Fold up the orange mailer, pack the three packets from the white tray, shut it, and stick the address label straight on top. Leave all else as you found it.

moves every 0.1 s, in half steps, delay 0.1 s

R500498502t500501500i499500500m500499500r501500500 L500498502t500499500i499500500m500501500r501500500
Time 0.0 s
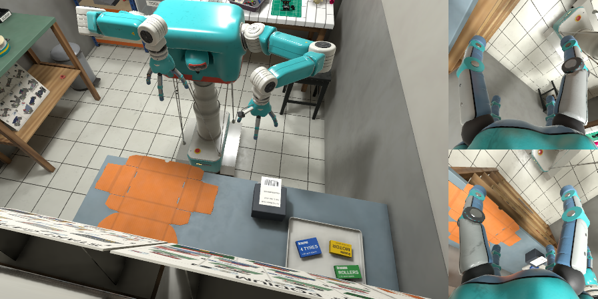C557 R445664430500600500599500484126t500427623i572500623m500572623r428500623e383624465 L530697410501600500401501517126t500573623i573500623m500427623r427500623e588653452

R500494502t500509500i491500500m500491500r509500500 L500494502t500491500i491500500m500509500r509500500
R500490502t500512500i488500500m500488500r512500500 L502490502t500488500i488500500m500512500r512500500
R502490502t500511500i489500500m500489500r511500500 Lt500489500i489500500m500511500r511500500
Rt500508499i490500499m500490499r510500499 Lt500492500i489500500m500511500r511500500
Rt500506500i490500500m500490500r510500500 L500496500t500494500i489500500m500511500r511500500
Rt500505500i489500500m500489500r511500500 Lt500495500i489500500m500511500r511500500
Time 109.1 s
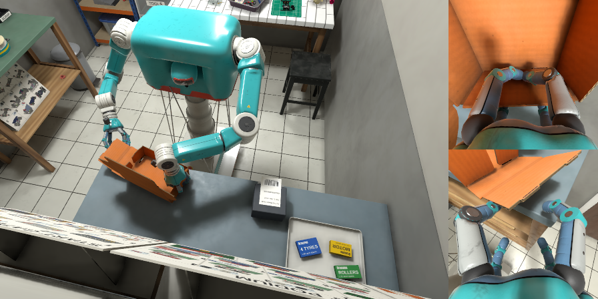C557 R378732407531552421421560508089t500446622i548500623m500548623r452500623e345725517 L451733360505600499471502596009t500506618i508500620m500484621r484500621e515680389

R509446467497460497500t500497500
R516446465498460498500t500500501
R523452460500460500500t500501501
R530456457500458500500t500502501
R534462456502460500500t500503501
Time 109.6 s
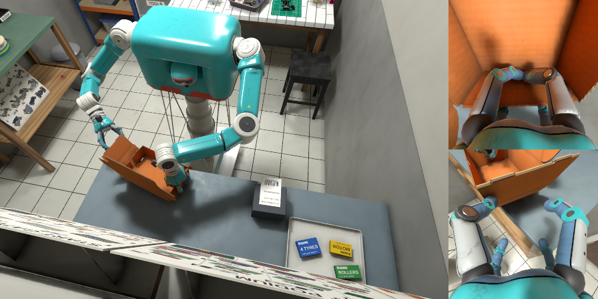C557 R383719398557550435423561480089t500446623i548500623m500548623r452500623e331713496 L451733360505600499471502596009t500507618i508500620m500484621r484500621e516680389

R536472455503464503500t500503501
R538478455503466505500t500503500
R540486457505468507500t500502500
R534494464510476512500
R530500474510486519500t500501500
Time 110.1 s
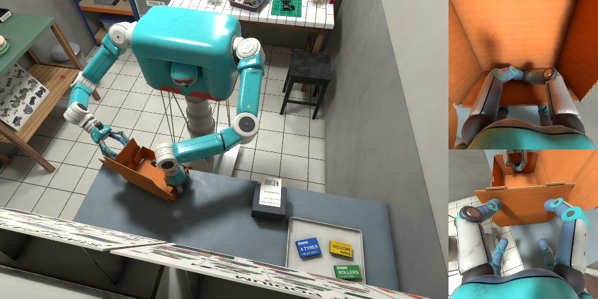C557 R394714387572555459431559457084t500451623i548500623m500548623r452500623e333706472 L451733360505600499471503596009t500507618i508500620m500484621r484500621e515680389

R527504481512494521500
R526508485513498523500
R523512487513500525500
R521516490511500525500i501500500 L502514502500500500500
R516518491511500525500
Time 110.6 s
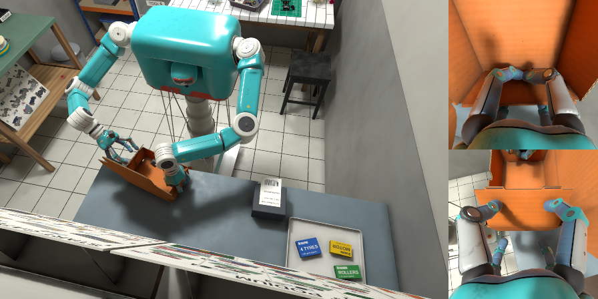C557 R401716383560574470422548460084t500451623i548500623m500548623r452500623e336699459 L451733360506600498471503596009t500507618i508500620m500484621r484500621e515680389

R512516492511500523500i501500500
R505510497509500514500i501500500
hold
hold
R500500498
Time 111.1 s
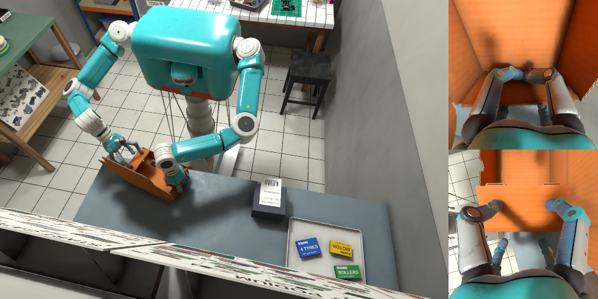C557 R403719382550583475416539463084t500451623i550500623m500548623r452500623e338696454 L451733360506600498471503595009t500507618i508500620m500484621r484500621e515680389

R502502498502500502500i499500501
R506508493508500512500
R510514490513500523500i498500501
R510516492515498528500
R507516495515498528500i499500500
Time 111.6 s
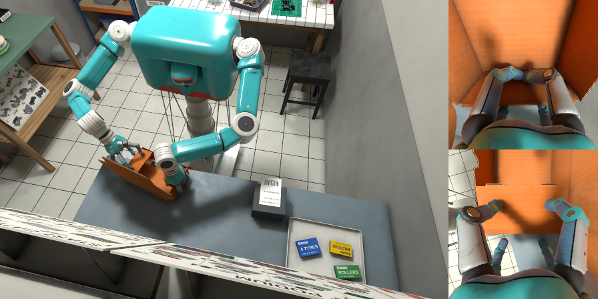C557 R404722381540590480412531465084t500451623i549500623m500548623r452500623e343692447 L451733360506600498471503595009t500507618i508500620m500484621r484500621e515680389

R505516497515500528500
R502518498514500530500
R500516500515500528500
R498512502513500523500
R498506502507500514500
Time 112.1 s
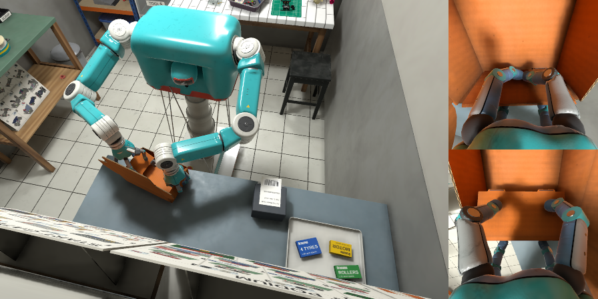C557 R404726381515599492406512467084t500451623i549500623m500548623r452500623e350687439 L451733360506600498471503595009t500507618i508500620m500484621r484500621e515680389

Ri499500500
hold
R500498500502500500500
hold
R502498498502500502500t500504500i495500500m500496500r504500500
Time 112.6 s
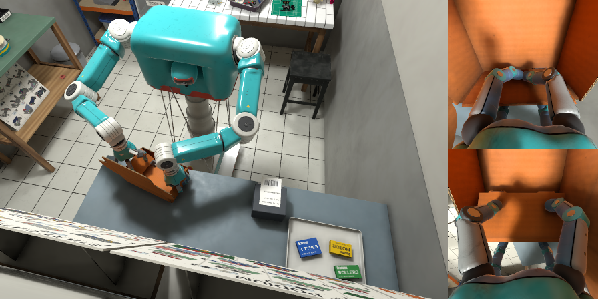C557 R403727381511599494406509467084t500451623i549500623m500548623r452500623e351686438 L451733360506600498471503595009t500507618i508500620m500484621r484500621e515680389

R510496494506500511500t500505500m500495500
R516490491512500521500i495500500r505500500
R511490494509500516500t500505500i495500500m500495500r505500500
Rt500505500i495500500m500495500r505500500
R500498500t500505500i495500500m500495500r505500500
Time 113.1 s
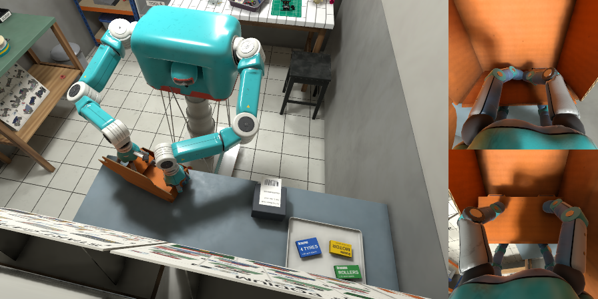C557 R406726380500600500405500468071t500457623i546500623m500542623r458500623e357683433 L451733360506600498471503595009t500507618i508500620m500484621r484500621e515680389

Rt500505500m500495500r505500500
R500502500t500505500i495500500m500495500r505500500
R496506501t500505500i495500500m500499500r505500500
R495510503t500505500i495500500r500500499
R495510503t500506500i495500500m500501500r499500500
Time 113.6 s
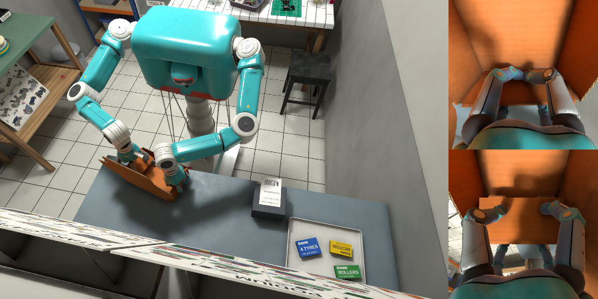C557 R405726380501600500405500468063t500462623i541500623m500538623r463500623e357683434 L451733360506600498471503596009t500507618i508500620m500484621r484500621e515680389

R493510503i495500500
R493510503t500506500i495500500
R495508503t500504500i499500500
R496506501t500507498i491500498m500490498r510500498
R494504501t500508498i491500498m500489498r512500498
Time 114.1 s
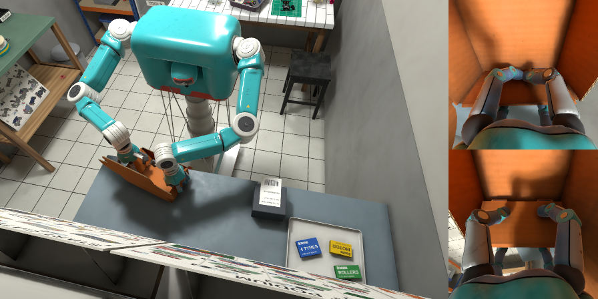C557 R404729381501600500405501468059t500466624i537500623m500539623r461500623e356685435 L451733360506600498471503595009t500507618i508500620m500484621r484500621e515680389

R493504503i491500498m500490498
R495502503t500507499i493500499m500493499r507500499
R495502503t500507498i494500499m500495499r505500499
R493502503i495500499r504500499
Rt500506499i495500500m500496500r504500500
